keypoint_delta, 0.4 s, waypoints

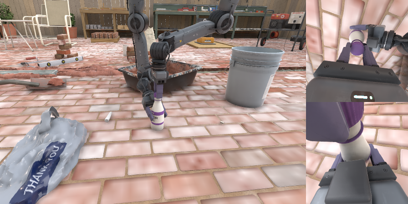R 34 444 755, 40 50 -77, -89 0 -46, 70. L 29 322 765, 0 100 0, -23 0 97, 39. Base. Camera 522, 1 43 90, 100 -1 0

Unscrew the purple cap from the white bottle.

R500499499522501513479503491 L501500500502499491497499509 B500500500
